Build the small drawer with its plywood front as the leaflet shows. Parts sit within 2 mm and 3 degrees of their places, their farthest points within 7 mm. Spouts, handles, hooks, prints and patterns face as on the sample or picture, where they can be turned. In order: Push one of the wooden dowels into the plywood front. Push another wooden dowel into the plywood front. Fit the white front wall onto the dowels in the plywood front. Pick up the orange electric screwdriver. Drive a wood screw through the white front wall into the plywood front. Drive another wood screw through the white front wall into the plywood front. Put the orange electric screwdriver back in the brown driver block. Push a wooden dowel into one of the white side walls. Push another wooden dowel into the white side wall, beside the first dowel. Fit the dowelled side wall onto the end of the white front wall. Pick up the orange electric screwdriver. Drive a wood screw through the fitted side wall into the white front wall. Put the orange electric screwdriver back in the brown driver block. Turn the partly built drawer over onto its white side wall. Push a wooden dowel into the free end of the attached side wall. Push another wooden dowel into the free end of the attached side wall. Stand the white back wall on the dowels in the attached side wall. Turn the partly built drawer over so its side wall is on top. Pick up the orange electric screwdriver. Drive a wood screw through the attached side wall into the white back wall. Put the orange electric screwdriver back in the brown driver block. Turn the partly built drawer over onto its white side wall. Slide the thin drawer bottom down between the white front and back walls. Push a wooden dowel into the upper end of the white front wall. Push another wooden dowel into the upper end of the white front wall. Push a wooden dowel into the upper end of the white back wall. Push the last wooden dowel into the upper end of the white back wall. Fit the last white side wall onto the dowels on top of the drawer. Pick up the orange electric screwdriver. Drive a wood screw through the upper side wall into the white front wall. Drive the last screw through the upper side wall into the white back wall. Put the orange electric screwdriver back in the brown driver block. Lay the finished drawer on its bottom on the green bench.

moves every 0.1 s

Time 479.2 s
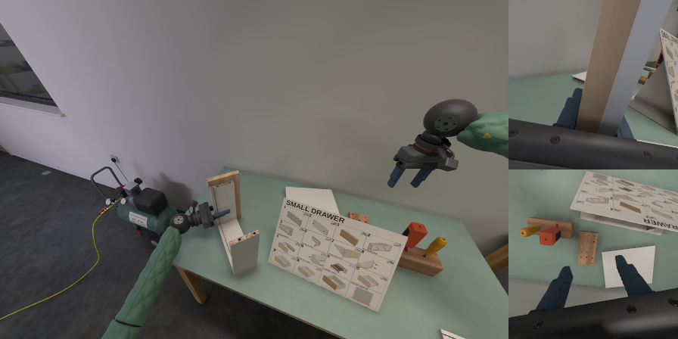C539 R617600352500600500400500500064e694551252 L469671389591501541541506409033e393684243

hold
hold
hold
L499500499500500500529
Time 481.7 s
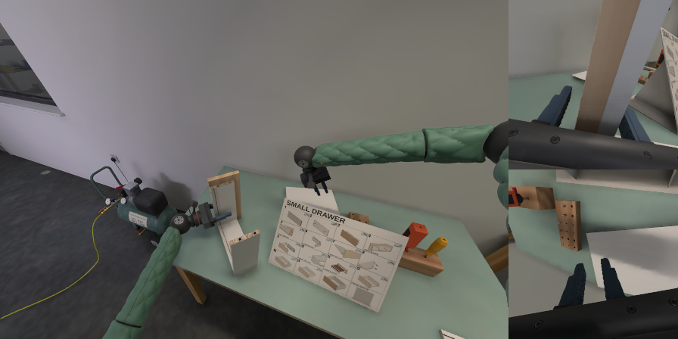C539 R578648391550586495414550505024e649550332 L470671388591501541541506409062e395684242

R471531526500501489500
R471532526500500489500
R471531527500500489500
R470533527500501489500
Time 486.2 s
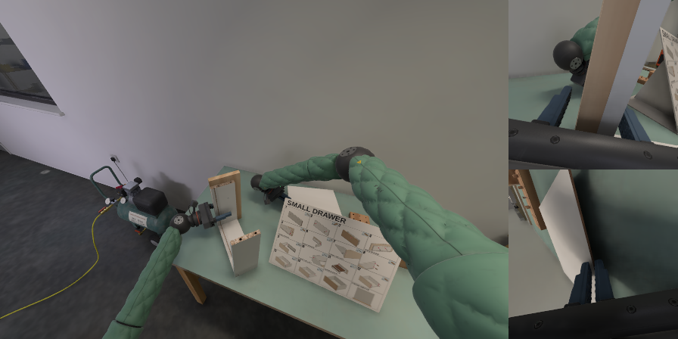C539 R552696422582556492444583506007e582586360 L470671388591501541541506409062e395684242

R506474499
R507471498
R510467498500500501500
R513462498
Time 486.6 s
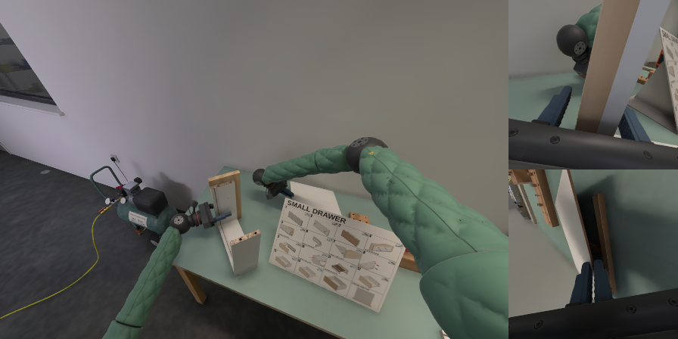C539 R555684421582557492443582505005e589577361 L470671388591501541541506409062e395684242

R517458498
R520455497501500502500
R524455497501500505500
R527459496501500509500
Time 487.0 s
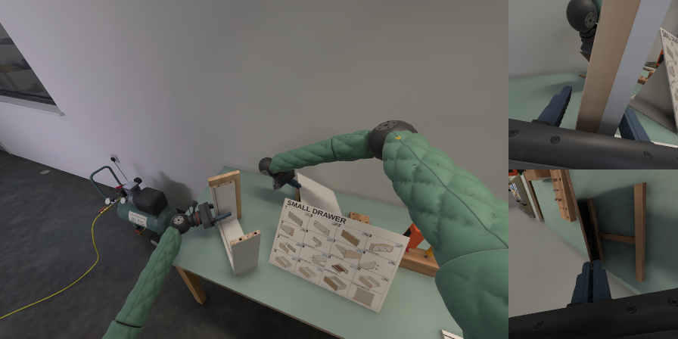C539 R563666421580559493441580506003e602563359 L470671388591500541541506409062e395684241

R529462496501501512500
R531464496501501514500
R531469496501500515500
R532470496502500516500
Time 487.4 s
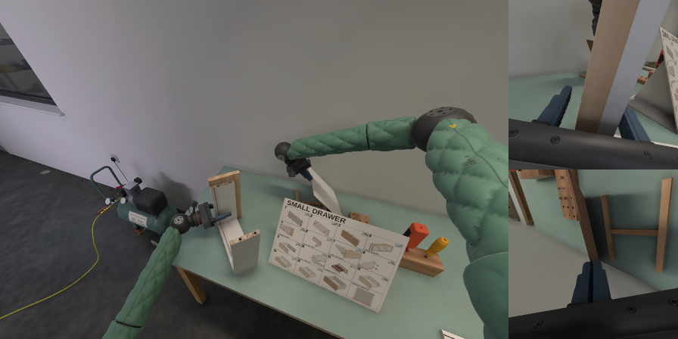C539 R575652419567574494426567507003e624551350 L470671388591501541541506409062e395684242

R532474495502501516500
R534475496502501517500
R535478496502500517500
R536480495502500517500
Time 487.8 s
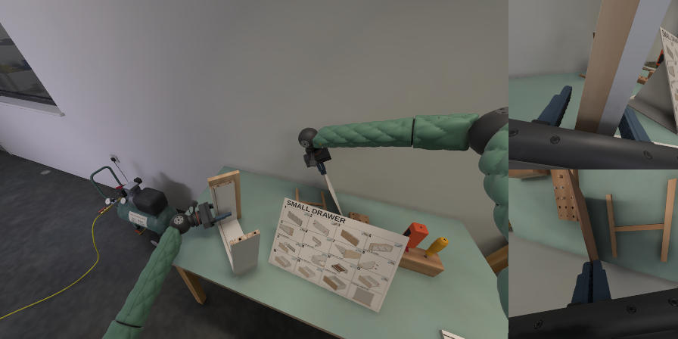C539 R588642418547588496412547509003e645547335 L470671388591501541541506409062e395684242

R535483495502500516500
R534486495501500515500
R533489496501500514500
R530491496502500513500
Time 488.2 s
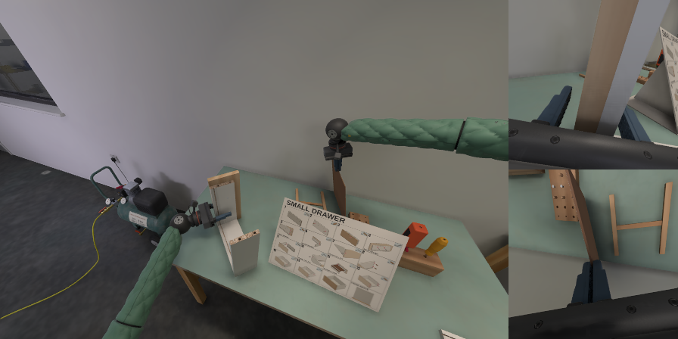C539 R603636417526597498404526509003e661548320 L470671388591501541541506409062e394684242

R524493497501500511500
R517495497501500508500
R508497498
hold
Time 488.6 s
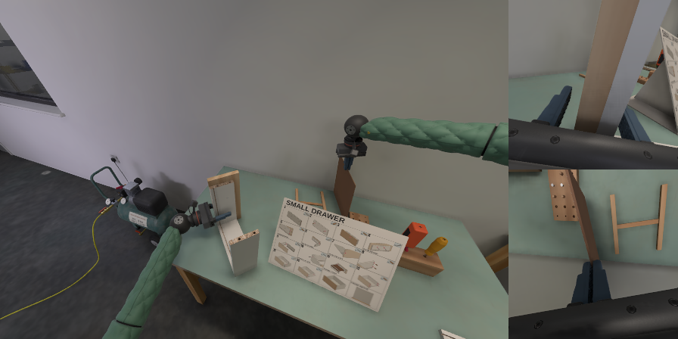C539 R610634416514599499401514510002e668549312 L469671389591501541541506409062e394684243

hold
hold
hold
hold
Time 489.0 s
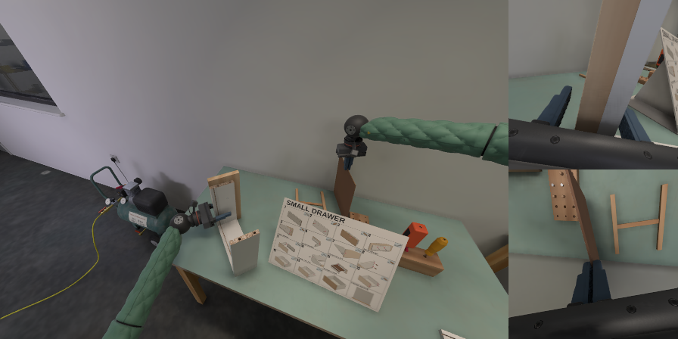C539 R611634416514599499401514510002e668549312 L470671388591501541541506409062e394684242

R499499499500500500515
hold
hold
hold
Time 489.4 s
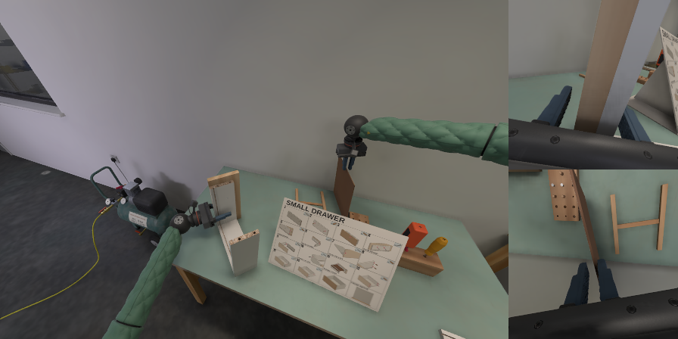C539 R610634416514599499401514510018e668550312 L470671388591501541541506409062e394684242

hold
hold
R500501498
R500506498e494502508
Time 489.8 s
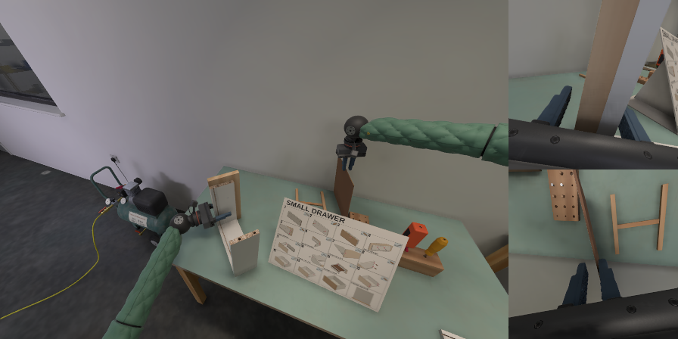C539 R611635416514599499401514510018e668550312 L470671388591501541541506409062e394684242

R501512498
R501516499
R502519498
R502518499
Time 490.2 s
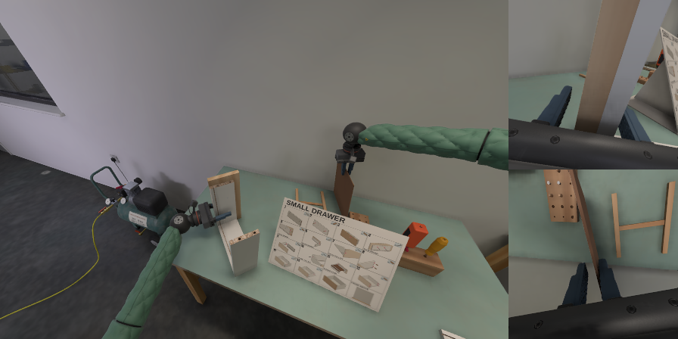C539 R612643416514599499401514510018e668551312 L470670388591501541541506409062e394684242

R502516499
R501514498
R500509498
hold
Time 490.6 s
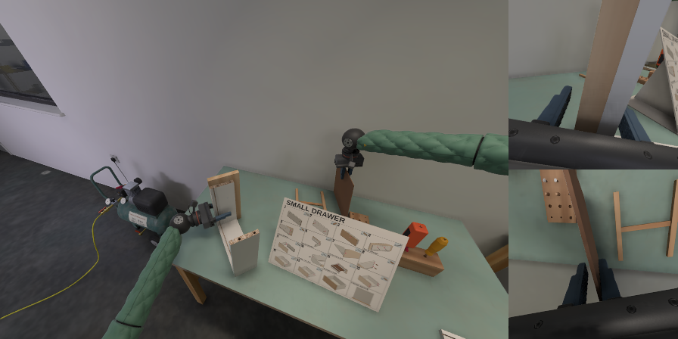C539 R612649416514599499401514510018e667554313 L470670388591501541541506409062e394684242

hold
R499498499500500500483
hold
hold
hold
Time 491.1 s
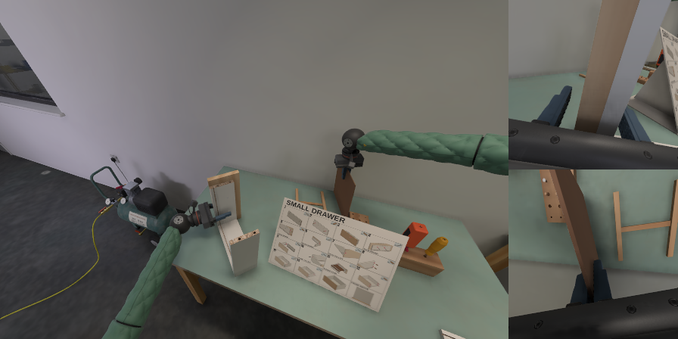C539 R612649416514599499401514510004e667554313 L470670388591501541541506409062e394684242

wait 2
R499498499
hold
R497498499
hold
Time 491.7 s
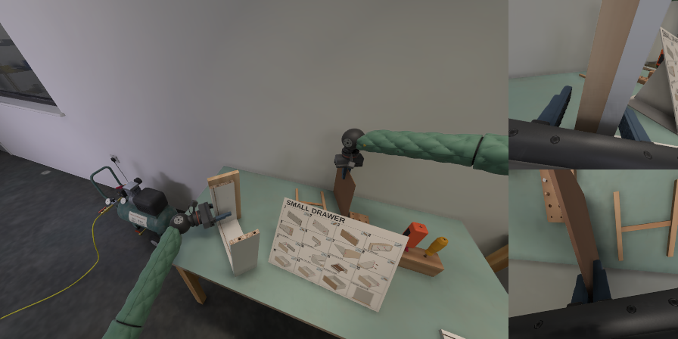C539 R612648416514599499402515510003e667554313 L470670388591501541541506409062e394684242

hold
hold
R499489499 L492498496
R499481499 L484498492
